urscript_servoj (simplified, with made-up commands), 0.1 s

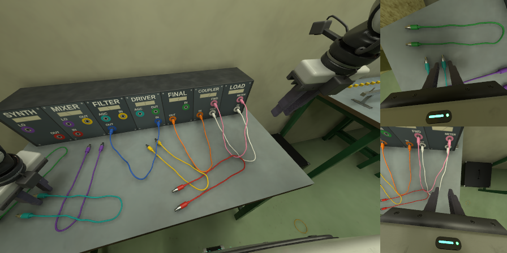R joints 107 74 -80 118 -86 98 -136, 428 -344 216, 29 0 -96, 0 -100 0, 30. L joints 79 85 -90 124 68 -90 122, 347 452 17, 4 29 -96, 99 -15 0, 30. Torso joints 356. Base. Head -8 45. Camera 151 -11 468, 70 -9 -71, -13 -99 0
right: servoj([1.8634, 1.2952, -1.4036, 2.0544, -1.4973, 1.7166, -2.3810])
right: rq_move(195)
left: servoj([1.3712, 1.4876, -1.5651, 2.1623, 1.1948, -1.5781, 2.1221])
left: rq_move(195)
set_torso([0.356])
set_base([0.000, 0.000, 0.0000])
set_head([-0.1345, 0.7869])

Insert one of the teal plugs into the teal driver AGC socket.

left: servoj([1.3692, 1.4878, -1.5663, 2.1611, 1.1927, -1.5741, 2.1216])
left: rq_move(255)
